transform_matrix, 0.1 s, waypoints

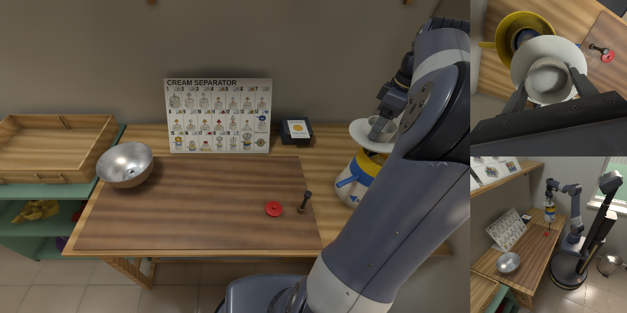R 470 -238 298, 0 1 -100, -68 74 1, 74. Base. Head 0 48. Camera 20 153 680, 67 0 -74, 0 -100 0
matrix: -0.735 -0.678 -0.002 0.470 -0.678 0.735 0.013 -0.238 -0.008 0.011 -1.000 0.298; gripper: 0.074
base: 0.000 0.000 0.000
head: 0.003 0.837

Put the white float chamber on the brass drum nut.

matrix: -0.737 -0.676 0.002 0.465 -0.676 0.737 0.005 -0.267 -0.005 0.003 -1.000 0.303; gripper: 0.067
head: 0.004 0.837
